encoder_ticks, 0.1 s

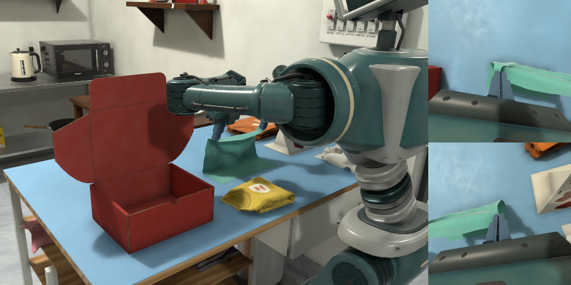R joints 80 41 -84 100 -115 79 -120, 541 -173 143, 35 0 -94, -1 -100 -1, 2. L joints 84 22 -90 91 65 -81 72, 540 54 144, 35 1 -94, 1 -100 0, 2. Torso joints 408. Base. Camera -428 869 570, 72 -60 -33, -63 -78 3
2954,2516,1088,3181,737,2950,685,2,3008,2298,1019,3087,2789,1127,2865,2,408,0,0,2048

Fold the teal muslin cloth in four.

2954,2516,1088,3182,736,2950,685,0,3007,2297,1019,3084,2792,1126,2863,0,408,0,0,2048
